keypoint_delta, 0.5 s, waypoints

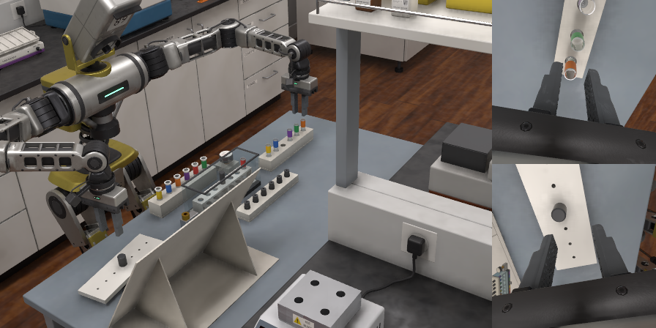R -403 945 1321, 0 100 0, -88 0 48, 40. L 113 952 1932, -1 100 -1, -80 -1 61, 26. Base. Camera 1071, -3 51 86, 100 7 0

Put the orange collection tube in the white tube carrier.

R500500500 L509512512502500501503500501 B500500500
